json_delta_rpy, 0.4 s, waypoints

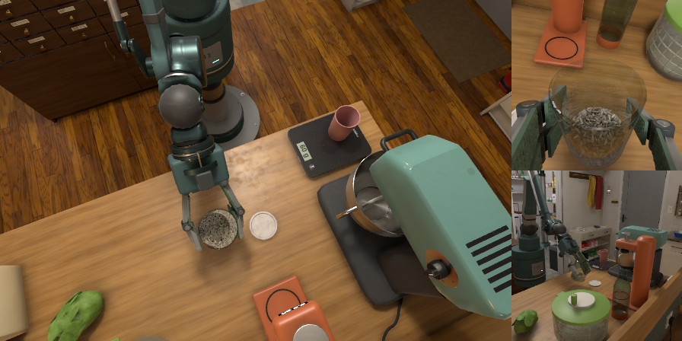R 846 -185 124, 73 -11 -67, 1 -99 17, 86. Camera 948 -135 806, -30 13 -95, 38 92 1

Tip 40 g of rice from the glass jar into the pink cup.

{"arm": {"position": {"x": -42.7, "y": 82.0, "z": 11.5}, "rotation": {"roll": -9.2, "pitch": 11.2, "yaw": 7.6}, "grip": 0.46}}
